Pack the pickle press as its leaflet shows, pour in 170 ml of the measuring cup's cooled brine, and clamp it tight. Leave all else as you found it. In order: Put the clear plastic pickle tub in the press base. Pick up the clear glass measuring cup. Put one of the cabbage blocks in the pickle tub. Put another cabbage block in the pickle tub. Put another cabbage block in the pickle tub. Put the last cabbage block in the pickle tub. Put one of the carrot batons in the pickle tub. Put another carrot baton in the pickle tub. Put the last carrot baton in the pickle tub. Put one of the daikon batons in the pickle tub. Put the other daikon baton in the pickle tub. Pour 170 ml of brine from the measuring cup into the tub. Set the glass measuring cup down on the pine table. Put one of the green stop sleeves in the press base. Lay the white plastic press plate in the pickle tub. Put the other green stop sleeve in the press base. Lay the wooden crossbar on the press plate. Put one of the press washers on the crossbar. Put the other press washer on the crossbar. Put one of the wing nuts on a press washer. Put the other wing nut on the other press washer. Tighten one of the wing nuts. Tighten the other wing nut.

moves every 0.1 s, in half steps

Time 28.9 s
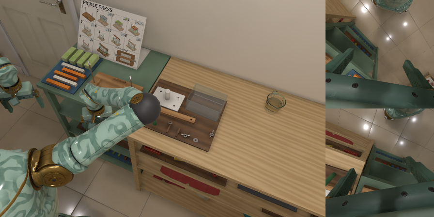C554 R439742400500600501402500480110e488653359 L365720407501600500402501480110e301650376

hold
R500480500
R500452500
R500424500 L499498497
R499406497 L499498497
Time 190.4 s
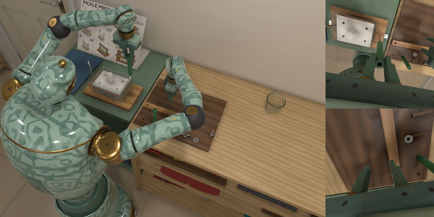C554 R517757454500600500462500408042e530698383 L465709471500600500591500459019e395673477

L500512500
R500500500 L499514502
L498514499
L498516499
hold
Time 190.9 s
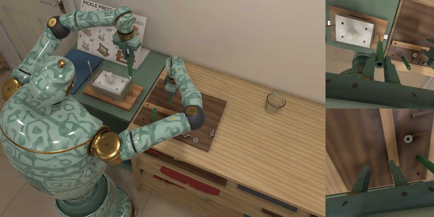C554 R517757454500600500462500408042e530698383 L464710471501600500591499459019e395674478

hold
hold
hold
hold
L500502500
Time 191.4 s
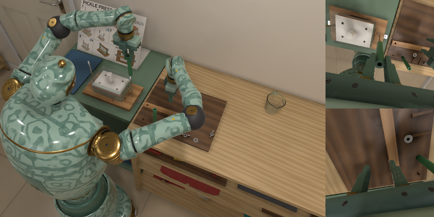C554 R517757454500600500462500408042e530698383 L464710471501600500591499459019e395674478

L500492500
L499488502
L497492501
L497504501
L499512502
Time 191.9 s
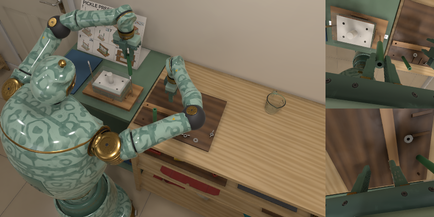C554 R517757454500600500462500408042e530698383 L464710472500600500591500459019e395673478

L500514500
L499514497
L499516497
L500516500
hold
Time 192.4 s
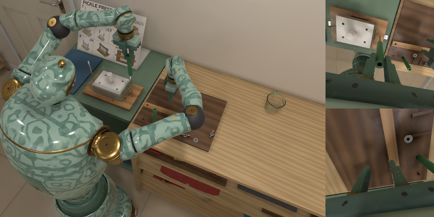C554 R517757454500600500462500408042e530698383 L464710472500600500591500459019e394674478

hold
hold
hold
hold
hold
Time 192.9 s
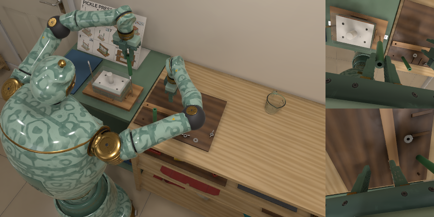C554 R517757454500600500462500408042e530698383 L464710472500600500591500459019e394674478

L500502500
L501492498
L501488494
L500492491
L499504493
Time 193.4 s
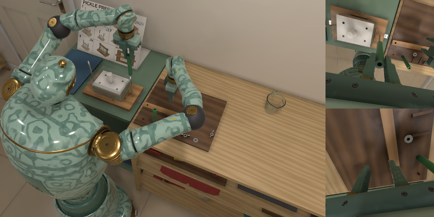C554 R517757454500600500462500408042e530698383 L465709471500600500591500459019e395673477

L499512497
L500516500
L498514499
L500516500
hold
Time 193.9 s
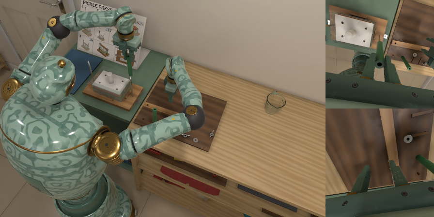C554 R517757454500600500462500408042e530698383 L464710471501600500591499459019e395674478

hold
L500516500
hold
hold
hold
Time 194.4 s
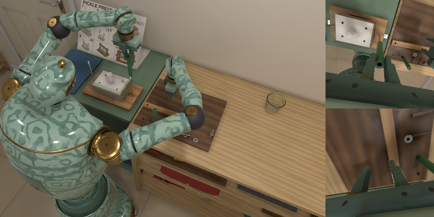C554 R517757454500600500462500408042e530698383 L465710471501600500591500459019e395674478

hold
L500502500
L500492500
L498488504
L494492503
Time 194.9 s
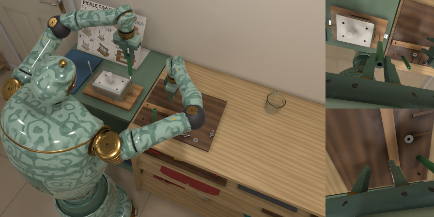C554 R517757454500600500462500408042e530698383 L464709471500600500591500459019e395673477

L495504502
L497512501
L500516500
L500514500
L500516500
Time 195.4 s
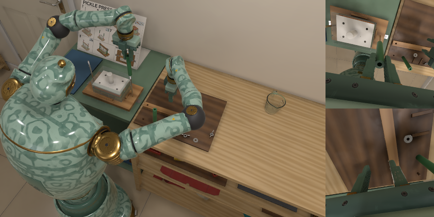C554 R517757454500600500462500408042e530698383 L464710471500600500591500459019e394673478

hold
hold
hold
hold
hold
